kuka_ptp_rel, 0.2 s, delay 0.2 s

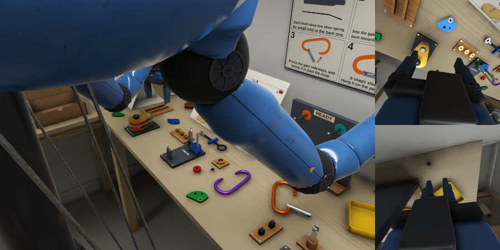R joints 26 36 72 1 -98 -6, 613 -475 110, 16 -5 -99, -35 -94 0, 27. L joints 17 38 75 0 -113 -17, 614 379 146, 0 0 -100, 0 -100 0, 94. Torso joints 761. Base. Camera -217 -415 652, 69 53 -49, 59 -81 -4

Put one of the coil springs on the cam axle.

R: PTP_REL {A1 -1.11, A2 1.68, A3 -7.24, A4 -0.13, A5 5.53, A6 1.02}
L: PTP_REL {A1 -0.17, A2 0.01, A3 0.04, A4 -0.09, A5 -0.04, A6 0.13}
SET_base({forward 0.0, left -0.1, turn_left -0.04})
